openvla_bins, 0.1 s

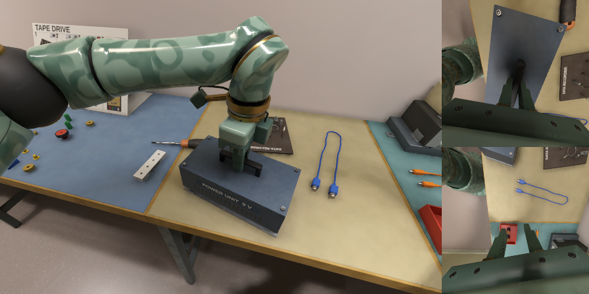R 356 -68 256, -1 72 69, 0 -69 72, 36. L 42 30 399, -1 73 68, 49 -59 64, 14. Base. Head 0 43. Camera 1252, 0 -73 -68

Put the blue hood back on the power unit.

128 128 128 128 128 128 83 129 129 129 128 128 128 0 128 128 128 128 128
